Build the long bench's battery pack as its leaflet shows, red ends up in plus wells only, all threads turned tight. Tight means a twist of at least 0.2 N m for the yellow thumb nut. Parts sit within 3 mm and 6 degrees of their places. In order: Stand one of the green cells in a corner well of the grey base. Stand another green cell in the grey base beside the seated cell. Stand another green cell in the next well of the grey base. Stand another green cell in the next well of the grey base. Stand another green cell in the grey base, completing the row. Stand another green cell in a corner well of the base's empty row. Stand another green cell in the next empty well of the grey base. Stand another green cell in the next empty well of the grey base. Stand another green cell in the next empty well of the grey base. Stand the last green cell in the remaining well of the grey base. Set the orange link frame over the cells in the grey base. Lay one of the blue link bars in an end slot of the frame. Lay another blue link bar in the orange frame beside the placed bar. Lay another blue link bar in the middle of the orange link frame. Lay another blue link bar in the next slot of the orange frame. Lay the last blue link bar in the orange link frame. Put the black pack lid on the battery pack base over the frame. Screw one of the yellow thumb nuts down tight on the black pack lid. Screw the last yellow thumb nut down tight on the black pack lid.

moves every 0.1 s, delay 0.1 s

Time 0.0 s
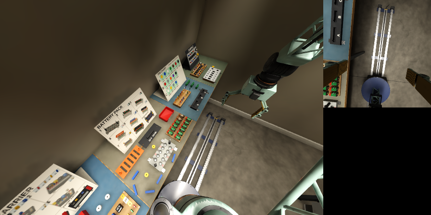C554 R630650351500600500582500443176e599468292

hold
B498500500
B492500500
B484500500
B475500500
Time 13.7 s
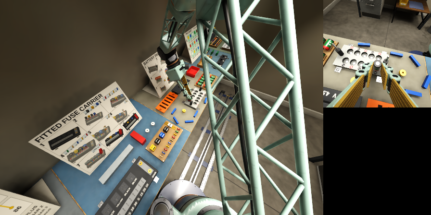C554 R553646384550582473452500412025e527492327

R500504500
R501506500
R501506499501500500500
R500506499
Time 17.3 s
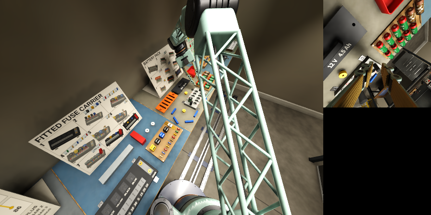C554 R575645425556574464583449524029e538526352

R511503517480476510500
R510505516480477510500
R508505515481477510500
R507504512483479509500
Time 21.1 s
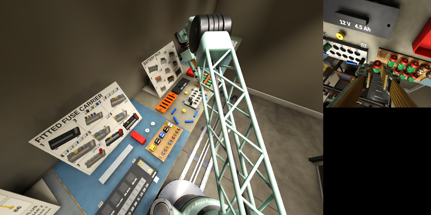C554 R581640432541579455546525585025e549536357

R492462473487492540500
R488477465491492542500
R486491460496492542500
R485497458501494541500
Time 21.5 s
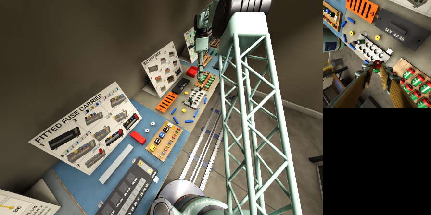C554 R576629417500585448509552585025e566521350

R485500459506496539500
R487504462511497535500
R489507464515498532500
R491514468517500528500
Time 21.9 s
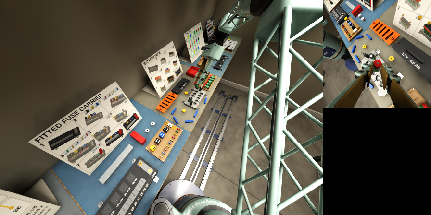C554 R570631400459581459478535591025e582503336

R494520473518501525500
R496525479516501520500
R498526485513500515500
R498525492508500509500
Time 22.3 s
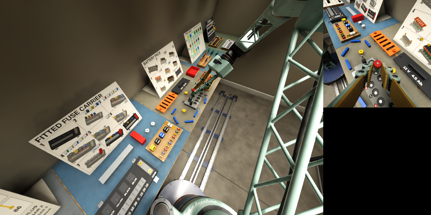C554 R567641391434572478473504596025e595499329

R500522497504500504500
R500513499
hold
R500500500
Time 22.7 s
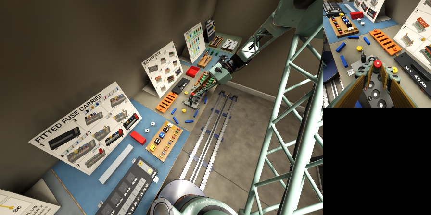C554 R567647390432570481473500596025e598502330

hold
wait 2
R500501500
R500503500
R500505500501500499500
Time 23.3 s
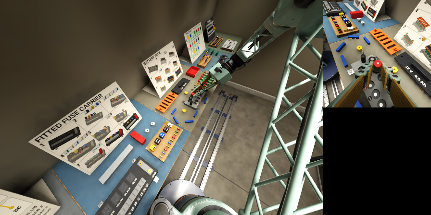C554 R567648390432571481473500596025e597502330

R500506499
R500505499501500499500
R500507500
R500506500
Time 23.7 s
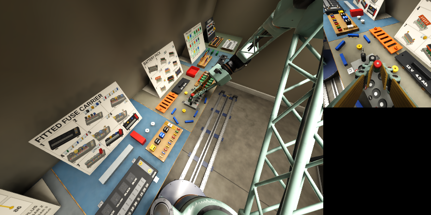C554 R567650390433572482472499596025e597502331

R500505500
R500503500
hold
hold
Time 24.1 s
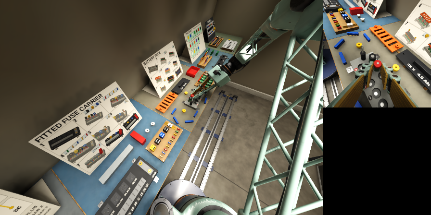C554 R567652390433572482472499596025e597503331

R500500500500500500510
R500500500500500500504
hold
hold
hold
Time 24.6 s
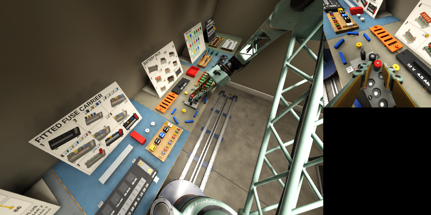C554 R567652390433572482472499596029e597503331

hold
R500499500
R500489500497505500500
R502479501493510499500
R507475505489517498500
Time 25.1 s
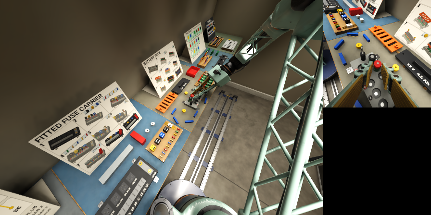C554 R567649390432571483477502597029e598500329

R511478511484522498500
R515478514481527499500
R517477517479530499500
R518475517478532499500
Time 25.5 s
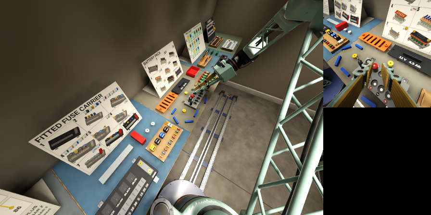C554 R573639395430570490514527595029e601496324

R518477518477532499500
R521481521477532500500
R524487524478533501500
R527494527477533502500
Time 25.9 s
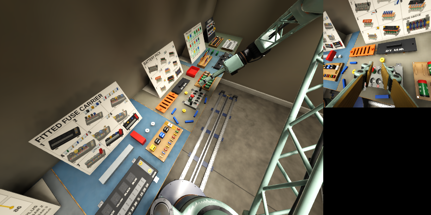C554 R582629403428570500554556563029e605494321

R529498530477532504500
R531502532477532505500
R531502531478533505500
R531501532478532506500
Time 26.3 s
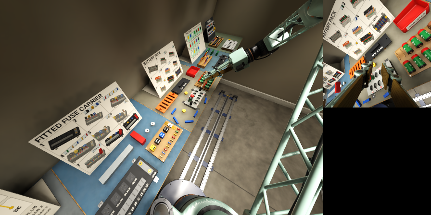C554 R594628416427568510569572508029e613502323

R531501532478532507500
R530502532478532508500
R529501530479532509500
R529504530479532510500
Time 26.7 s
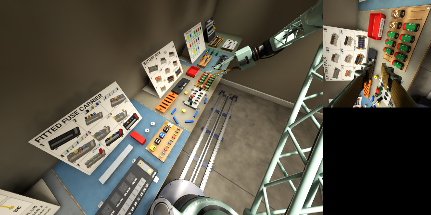C554 R608628430427566520551571452029e621511326

R528508529478531511500
R526516527477532514500
R523525523476534516500
R520530520476534516500
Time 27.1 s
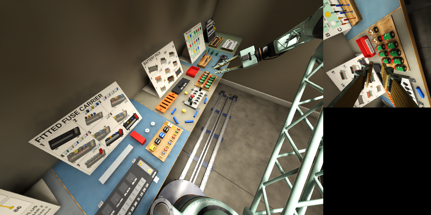C554 R620633442427562530507551414029e629523330

R518529519477533516500
R516526517480529514500
R513523513483524511500
R508519509487519509500
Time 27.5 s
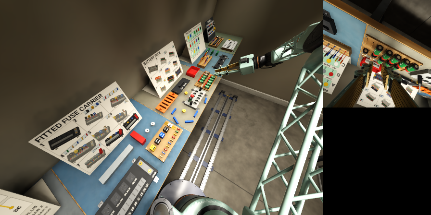C554 R627644449430558541459515410029e633531332

R504517505491514507500
R501512502495508503500
hold
R500500500500501499500
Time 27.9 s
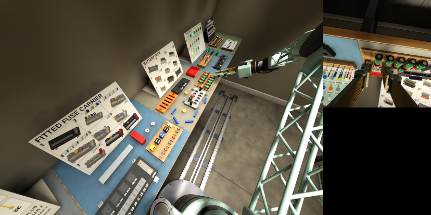C554 R629650451432557546444500417029e634533332

hold
hold
R499500500
hold
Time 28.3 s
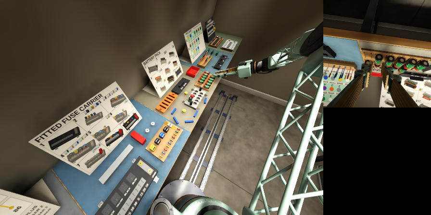C554 R629650452433557546443500418029e634533332

R499500500
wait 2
R500501500
R500503500
R499505500
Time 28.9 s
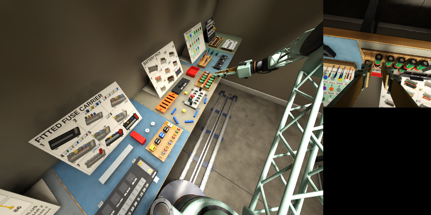C554 R629650452433558546443500418029e634533332

R499506500
R499506500
R500505500
R500505500
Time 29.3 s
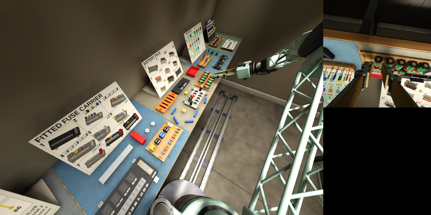C554 R629653451433558546443500417029e634534333

R500505500
R500506500
R500505500
R500503500
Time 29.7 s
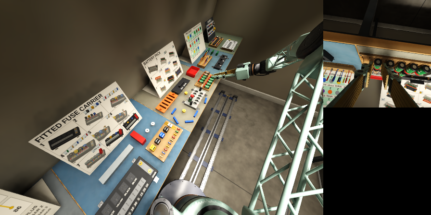C554 R629655451433557546444500417029e635536333

R500501500
hold
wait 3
R501500500
hold
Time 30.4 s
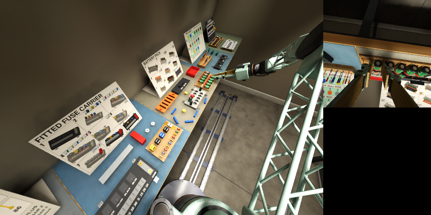C554 R629656452433558546443500418029e635536333

hold
hold
R500500500500500500488
hold
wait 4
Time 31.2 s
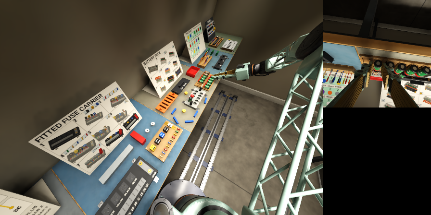C554 R629656452433558546444500417026e635536333

hold
hold
R500495500502498499500
R500484500505494496500
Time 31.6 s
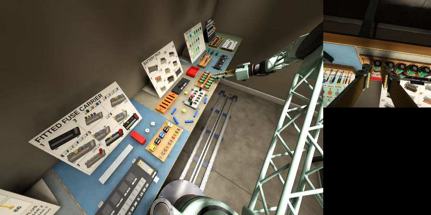C554 R629655451432557546444501417025e635536333

R497473497509488493500
R491466492514481489500
R486463487519474485500
R483459483523468483500
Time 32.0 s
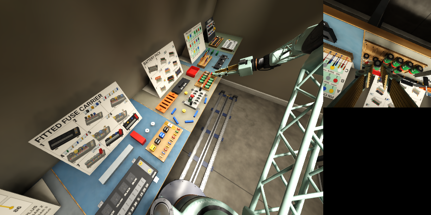C554 R626642448431560541471528409025e631527330

R481458481525465482500
R479461480525465482500
R477470477524465483500
R475482475523466485500
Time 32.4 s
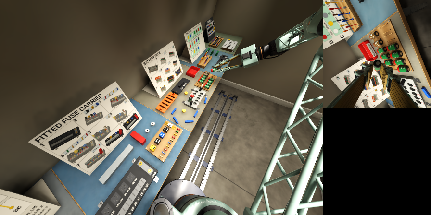C554 R617625440431566529528562426025e623512326

R473493473521467488500
R472498472521467490500
R472499472521467490500
R472500471520466490500
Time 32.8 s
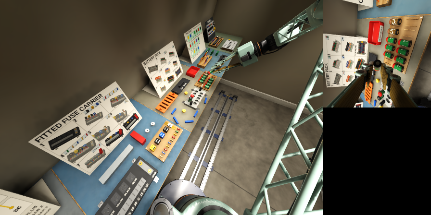C554 R604623427431570519565571474025e615502322

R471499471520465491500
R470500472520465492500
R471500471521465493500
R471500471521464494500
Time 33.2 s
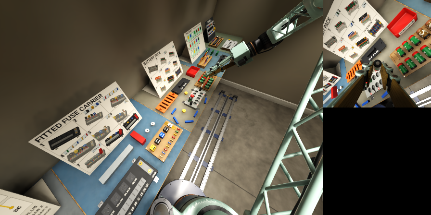C554 R592623415434575509573560533025e606493319

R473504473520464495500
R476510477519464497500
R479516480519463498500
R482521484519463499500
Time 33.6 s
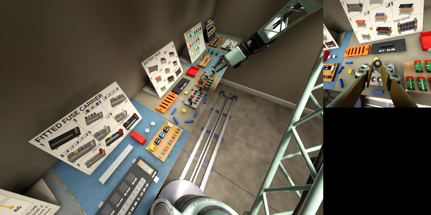C554 R581627405437577498543537582021e599490319

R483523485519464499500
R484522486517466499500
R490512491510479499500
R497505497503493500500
